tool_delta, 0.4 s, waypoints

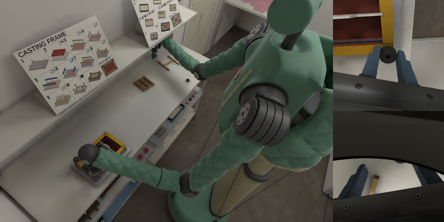R 36 1167 1530, 0 100 -1, 25 1 97, 77. L -233 1118 463, 1 100 1, 64 0 -77, 29. Base. Camera 2027, 9 78 62, 99 -12 0

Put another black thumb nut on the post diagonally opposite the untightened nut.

R502504499499500501500 L498501500500499500472 B500500500
